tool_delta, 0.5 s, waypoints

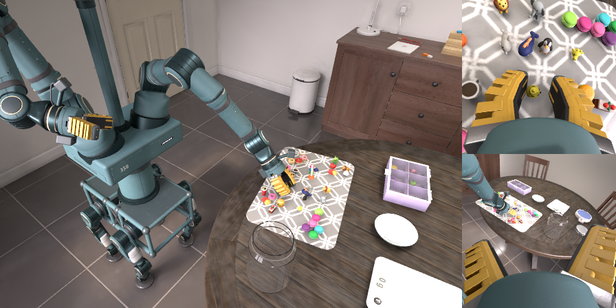R -300 410 614, 97 24 0, 10 -40 -91, 87. L 198 761 766, 57 70 -42, -49 -11 -86, 30. Camera 784, 0 62 78, 100 0 0

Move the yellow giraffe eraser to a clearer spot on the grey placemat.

R500500500 L506499495500500500499
